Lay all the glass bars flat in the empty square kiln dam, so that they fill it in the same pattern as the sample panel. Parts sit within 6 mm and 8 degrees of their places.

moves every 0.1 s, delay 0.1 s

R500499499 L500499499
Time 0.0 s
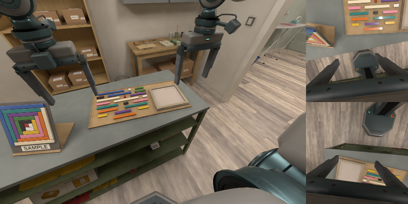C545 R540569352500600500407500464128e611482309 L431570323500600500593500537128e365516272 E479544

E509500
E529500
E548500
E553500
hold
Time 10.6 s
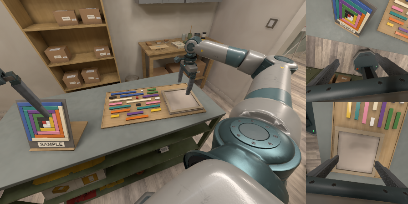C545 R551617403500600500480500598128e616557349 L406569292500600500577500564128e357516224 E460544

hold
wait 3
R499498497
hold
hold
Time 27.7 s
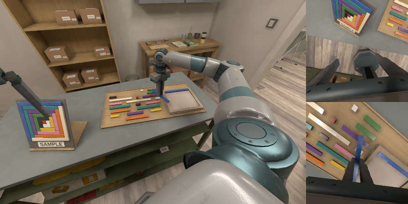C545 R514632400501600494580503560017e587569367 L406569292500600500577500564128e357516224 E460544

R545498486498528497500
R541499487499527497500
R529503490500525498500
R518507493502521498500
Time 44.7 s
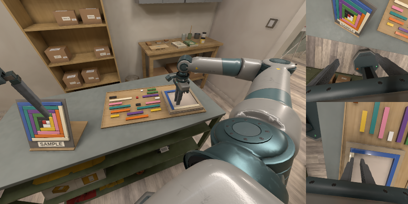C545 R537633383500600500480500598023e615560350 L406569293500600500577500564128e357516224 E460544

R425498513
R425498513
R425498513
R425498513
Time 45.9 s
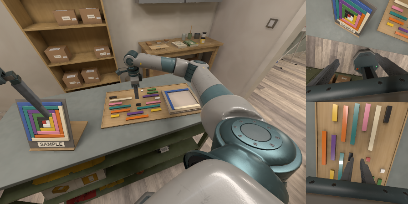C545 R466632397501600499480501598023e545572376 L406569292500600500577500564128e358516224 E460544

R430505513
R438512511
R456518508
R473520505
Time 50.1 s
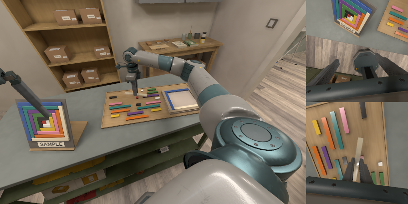C545 R472631403500600498518502598017e549572375 L406569292500600500577500564128e358516224 E460544

R576499500498524498500
R575498501498523498500
R575498500498523498500
R575498500498523498500
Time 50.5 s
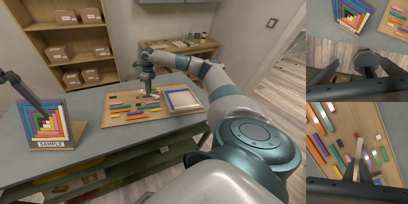C545 R498631404501600496544503590017e575570371 L406569292500600500577500564128e358516224 E460544

R575499500498524498500
R575498500498524498500
R575498500498524498500
R575498500499524498500
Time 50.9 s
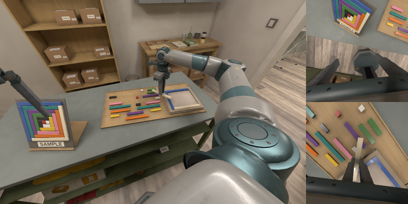C545 R518631404501600494563504578017e588568366 L406569292500600500577500564128e357516224 E460544

R575498500499523498500
R575499500499523497500
R575498500499523497500
R575498501499524497500
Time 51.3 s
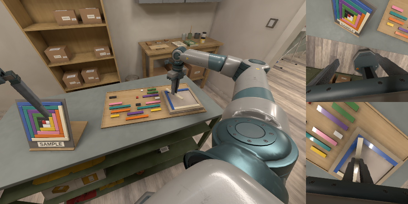C545 R540631405501600492580504560017e604564358 L406569292500600500577500564128e357516224 E460544

R574498501499524497500
R569498500499524497500
R562499500499523497500
R545503499500520498500
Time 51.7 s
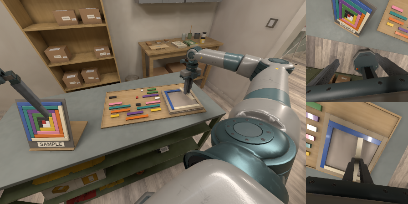C545 R564631406502600490594502535017e618558347 L406569292500600500577500564128e357516224 E460544

R528507499502517498500
R513507499502511499500
hold
R502501499501503500500
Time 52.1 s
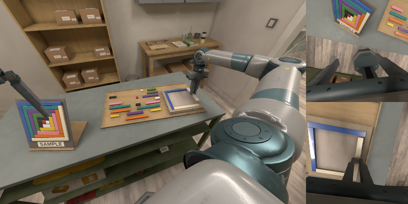C545 R571633406502600491598500521017e621556344 L406569292500600500577500564128e357516224 E460544

hold
hold
hold
hold
R499498499
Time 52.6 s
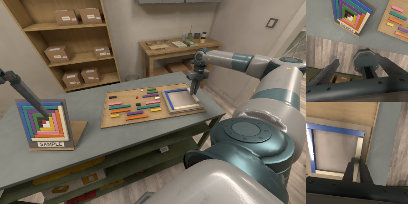C545 R572634406502600492598500520017e621556344 L406569292500600500577500564128e357516224 E460544

R498498499
R497497499
hold
hold
hold
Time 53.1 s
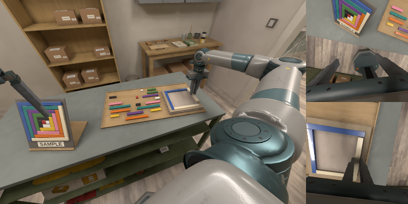C545 R571633406502600492598500520017e621556344 L406569292500600500577500564128e357516224 E460544

hold
R502502499
R503506499501499500500
R503511499
R502513500
R501510501502500500500
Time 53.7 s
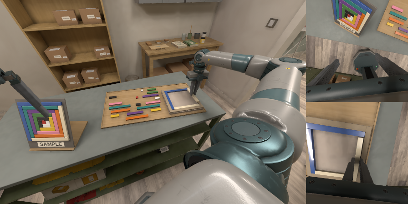C545 R572635406502600492598500520017e621556344 L406569292500600500577500564128e357516224 E460544

R500506502
R500503501503500501500
R501502499504500501500
R502502499505500502500
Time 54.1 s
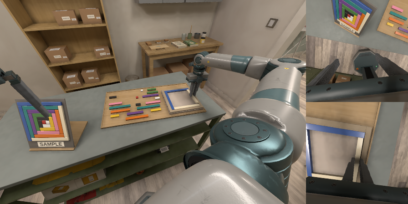C545 R572638407502600493598500520017e621556344 L406569292500600500577500564128e357516224 E460544

R502503499506500501500
R502502499505500501500
hold
hold
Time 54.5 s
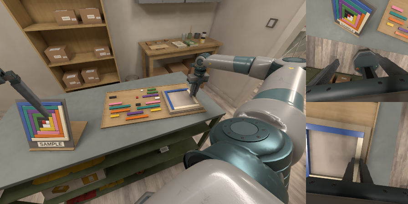C545 R572640407500600499598500521017e623555341 L406569292500600500577500564128e357516224 E460544

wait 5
R501499499
hold
hold
R501499499500500500510
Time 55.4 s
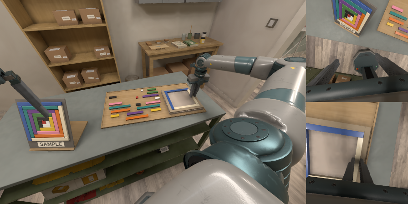C545 R573640407500600500598500520017e624554341 L406569292500600500577500564128e357516224 E460544

R501499499500500500506
hold
hold
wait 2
R496487497500494500500
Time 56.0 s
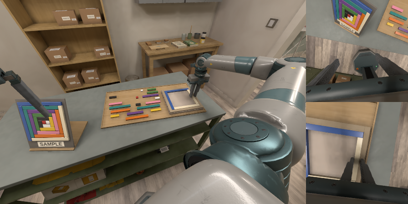C545 R573640407500600500598500520023e624554341 L406569293500600500577500564128e357516224 E460544

R489477495500487500500
R477474492500481500500
R466479489500477500500
R457488486500475500500
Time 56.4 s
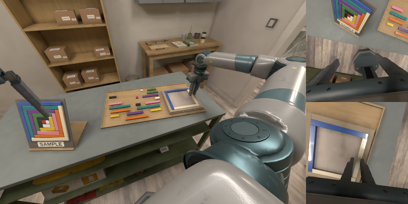C545 R568634406500600500594500535023e623554342 L406569292500600500577500564128e357516224 E460544

R451493485500474500500
R449497484500474500500
R447498484500474500500
R447498483500474500500
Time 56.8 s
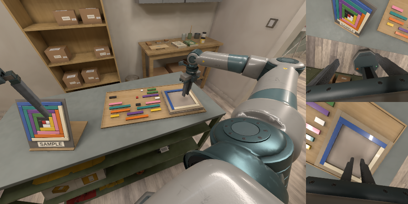C545 R555632402500600500582500557023e620557345 L406569292500600500577500564128e357516224 E460544

R447498483500474500500e473513524
R447498483500474500500e472510524
R447499483500474500500e468511525
R447499483500474500500
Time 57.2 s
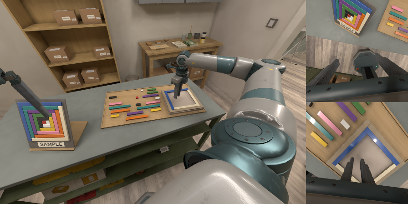C545 R539633397500600500564500577023e613561352 L406569292500600500577500564128e357516224 E460544

R447499483500474500500
R447499484500474501500
R447499484500474500500
R446499483500474500500
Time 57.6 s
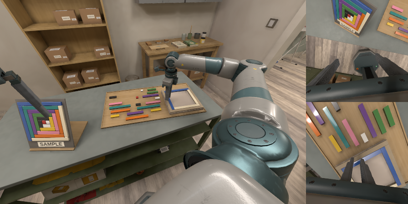C545 R523633392500600500541500591023e603564359 L406569292500600500577500564128e357516224 E460544

R446498483500474500500
R446498483500474500500
R447499484500474501500
R451506485500474501500
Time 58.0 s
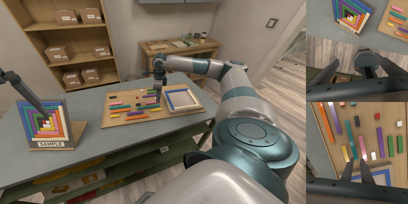C545 R507632388500600500514500599023e591568365 L406569292500600500577500564128e358516224 E460544

R457513486500475501500
R469518489500477500500
R481520492500481500500
R491514496
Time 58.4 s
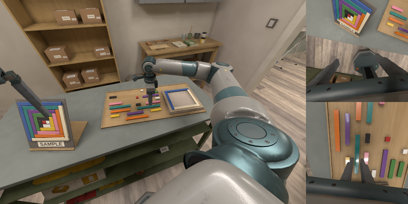C545 R495636384500600500488500599023e579572370 L406569292500600500577500564128e358516224 E460544

R496508498500493500500
hold
hold
hold
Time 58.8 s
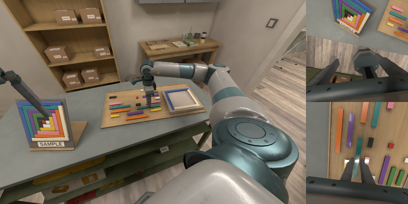C545 R493639384500600500480500598023e577574370 L406569292500600500577500564128e358516224 E460544

hold
R500503498
R499507498
R499511498
R499512499
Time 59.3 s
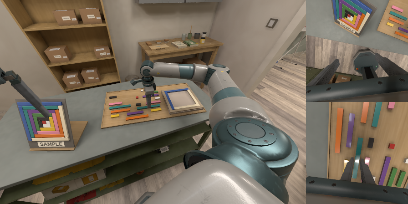C545 R493641384500600500480500598023e577575370 L406569292500600500577500564128e358516224 E460544

hold
R500504499
hold
R500500498501500500477
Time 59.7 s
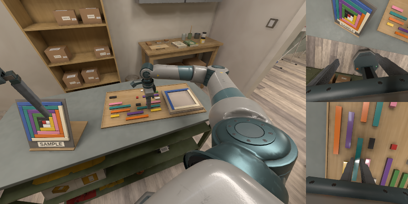C545 R492644384500600500480500598023e576576370 L406569292500600500577500564128e358516224 E460544

hold
hold
R500499499500500500500
hold
hold
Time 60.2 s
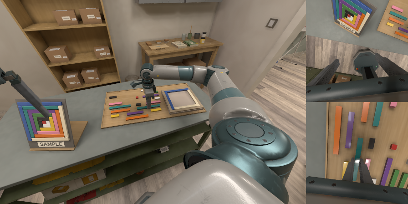C545 R492644384500600500480500598017e576576370 L406569292500600500577500564128e358516224 E460544

R500485499e499492502
R502471500
R514461508
R528462516500500498500
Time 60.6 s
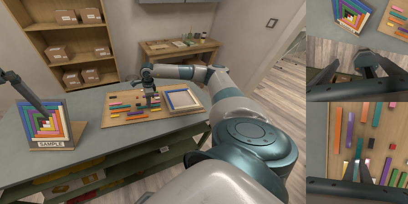C545 R493640384500600500480500598017e577573370 L406569292500600500577500564128e358516224 E460544

R544473526
R556485534501500497500
R562493538501500497500
R565497540501500497500
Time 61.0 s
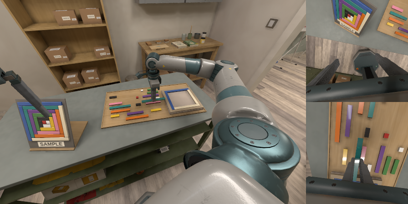C545 R505632392502600500480500598017e587568367 L406569292500600500577500564128e358516224 E460544

R566498540501500497500
R566498540501500496500
R566498540
R566498540501500496500
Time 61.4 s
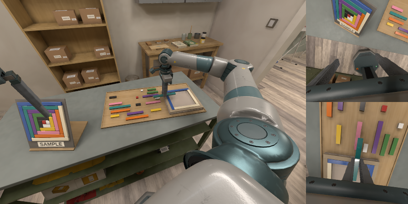C545 R522632403504600501480500598017e595566363 L406569292500600500577500564128e357516224 E460544

R562498538
R555499533501501497500
R540503524
R525507514501500500500
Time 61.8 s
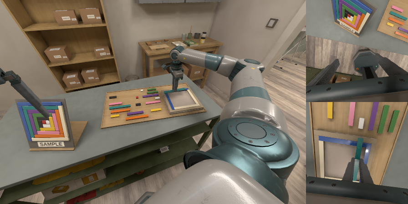C545 R541632415507600501480501598017e602564359 L406569292500600500577500564128e357516224 E460544

R512507506
R505504502501500501500
hold
R500499499
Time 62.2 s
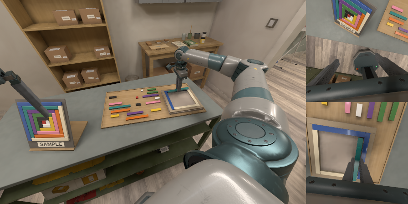C545 R548634419507600501480500598017e604564358 L406569292500600500577500564128e357516224 E460544

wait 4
R499498498
hold
hold
R499501499
R499505500500499501500
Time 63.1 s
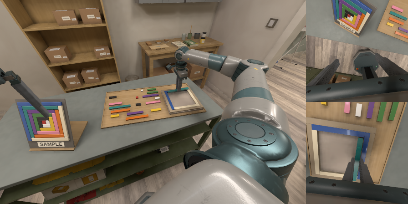C545 R547634419507600502480500598017e604564358 L406569292500600500577500564128e357516224 E460544

R498509500
R498511499
R497508499500500501500e497500502
R497504499500500501500
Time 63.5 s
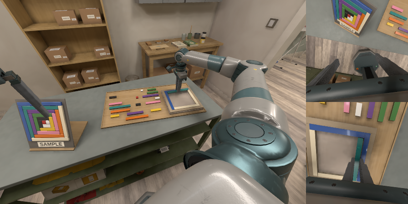C545 R547637419506600501479500598017e603565358 L406569292500600500577500564128e357516224 E460544

R498501499500500502500
R498501499500500504500
R498502500499500505500
R499502501499500505500
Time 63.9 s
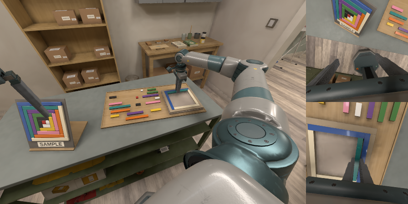C545 R547638419504600501479500598017e603564358 L406569292500600500577500564128e357516224 E460544

R499501501499500504500
hold
hold
R499498499
